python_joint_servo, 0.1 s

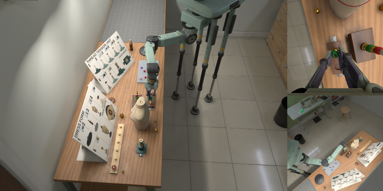R joints 15 100 -83 68 -86 92 18, 845 225 77, 12 9 -99, 57 -82 0, 20. Torso joints 568. Base. Camera 1595 1052 1360, -42 -51 -75, -76 66 -2
arm.servo_j([0.268, 1.743, -1.449, 1.183, -1.502, 1.604, 0.319])
arm.gripper.move(0.020)
torso.move(0.568)
base.move(0.000, 0.000, 0.000)

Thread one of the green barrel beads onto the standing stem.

arm.servo_j([0.278, 1.716, -1.468, 1.207, -1.519, 1.575, 0.329])
arm.gripper.move(0.015)
